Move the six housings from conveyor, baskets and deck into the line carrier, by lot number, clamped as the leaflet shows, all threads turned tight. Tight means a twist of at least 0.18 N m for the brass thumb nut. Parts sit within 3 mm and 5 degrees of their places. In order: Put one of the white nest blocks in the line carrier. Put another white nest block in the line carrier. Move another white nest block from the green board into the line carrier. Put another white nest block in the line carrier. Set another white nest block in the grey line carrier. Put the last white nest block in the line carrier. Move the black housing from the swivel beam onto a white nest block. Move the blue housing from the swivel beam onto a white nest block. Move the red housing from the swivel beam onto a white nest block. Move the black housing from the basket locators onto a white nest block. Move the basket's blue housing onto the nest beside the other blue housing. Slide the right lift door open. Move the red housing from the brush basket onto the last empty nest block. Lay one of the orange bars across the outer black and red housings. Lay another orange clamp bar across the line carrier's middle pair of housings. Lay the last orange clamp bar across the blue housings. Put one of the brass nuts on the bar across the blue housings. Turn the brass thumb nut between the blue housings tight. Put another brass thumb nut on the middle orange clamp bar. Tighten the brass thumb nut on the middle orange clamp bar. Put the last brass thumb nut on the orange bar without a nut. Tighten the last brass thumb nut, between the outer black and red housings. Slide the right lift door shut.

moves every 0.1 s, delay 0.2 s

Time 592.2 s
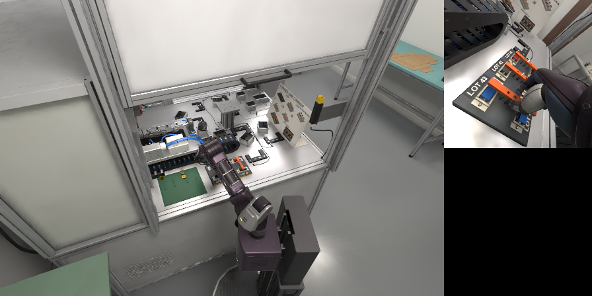C543 R491796517498600507594500535003t513529604i513550605m506538553r491535547l482535543e489703463

R500504499
R500504499
R500504499
R500503499
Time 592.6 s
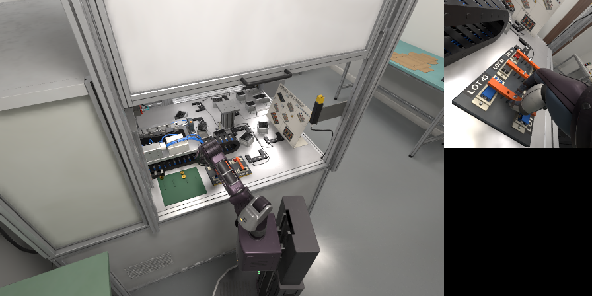C543 R491798517498600507594500535003t513529604i513550605m506538553r491535547l482535543e488704463

hold
hold
hold
Rt501507498i501493498r500501500
